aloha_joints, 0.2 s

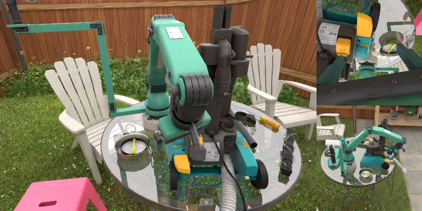R joints 6 36 74 101 -16, 437 -44 200, -51 5 -86, 14 -98 -15, 110. Camera 826 -182 502, -88 19 -43, 23 97 -4
[0.101, 0.628, 1.294, 1.761, -0.287, 1.00]

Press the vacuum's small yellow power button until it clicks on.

[0.070, 0.581, 1.415, 1.687, -0.259, 1.00]
